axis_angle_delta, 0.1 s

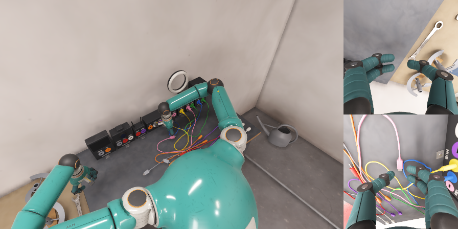R 457 -146 73, 2 -13 -99, 97 -25 5, 26, tips 0 -22 146, 12 21 147, -12 21 147. L 378 395 146, 11 6 -99, -42 91 1, 24, tips 0 21 130, 12 -20 131, -12 -20 131. Base. Camera -185 217 994, 60 -35 -72, -56 -83 -6

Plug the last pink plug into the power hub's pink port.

right position: -0.2 -0.3 -0.1; rotation: 0.00 0.00 -1.00 3.0; gripper: 2.6; thumb: 0.0 0.0 0.0; index: 0.0 0.0 0.0; middle: 0.0 0.0 -0.1
left position: 0.0 0.0 0.0; gripper: 2.5; thumb: 0.0 0.0 0.0; index: 0.0 0.0 0.0; middle: 0.0 0.0 0.0
base: 0.0 0.0 0.0
